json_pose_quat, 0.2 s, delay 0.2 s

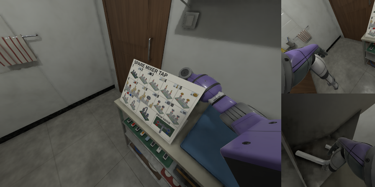R 476 -322 44, -27 22 -94, 63 78 0, 23, tips 15 21 125, 15 73 126, 6 43 75, -10 40 67. L 401 291 319, 0 0 -100, -100 0 0, 96, tips 15 12 123, 21 -106 124, 4 -106 125, -13 -107 122. Base. Head -24 41. Camera 159 -34 484, 69 -31 -66, -41 -91 0
{"right": {"position": [0.476, -0.322, 0.044], "rotation": [0.164, -0.328, -0.928, -0.060], "gripper": 0.023, "thumb": [0.015, 0.021, 0.125], "index": [0.015, 0.073, 0.126], "middle": [0.006, 0.043, 0.075], "ring": [-0.010, 0.040, 0.067]}, "left": {"position": [0.401, 0.291, 0.319], "rotation": [0.001, 0.707, -0.707, 0.002], "gripper": 0.096, "thumb": [0.015, 0.012, 0.123], "index": [0.021, -0.106, 0.124], "middle": [0.004, -0.106, 0.125], "ring": [-0.013, -0.107, 0.122]}, "base": [0.000, 0.000, 0.000], "head": [-0.421, 0.715]}

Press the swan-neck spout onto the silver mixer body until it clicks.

{"right": {"position": [0.465, -0.318, 0.032], "rotation": [0.165, -0.320, -0.931, -0.054], "thumb": [0.015, 0.020, 0.125]}, "left": {"position": [0.402, 0.291, 0.319]}}
